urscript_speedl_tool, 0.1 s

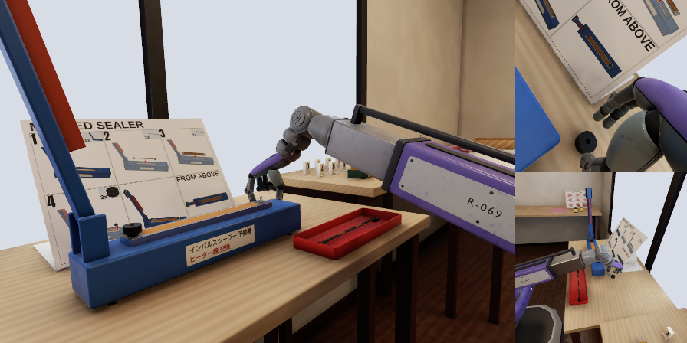R 11 195 820, 0 100 0, -92 0 39, 42, tips 15 19 122, 23 76 123, 6 76 123, -8 31 78, -18 32 70. Base. Camera 236, 0 13 99, 100 4 0

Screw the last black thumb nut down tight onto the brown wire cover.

speedl(in_tool([-0.002, -0.001, 0.036, 0.00, 0.00, 0.00]), a=5)
rq_move(144)
set_thumb([0.003, 0.014, 0.000])
set_index([0.000, 0.000, 0.000])
set_middle([0.000, 0.000, 0.000])
set_ring([0.000, 0.000, 0.000])
set_little([0.000, 0.000, 0.000])
set_base([0.000, 0.000, 0.00])
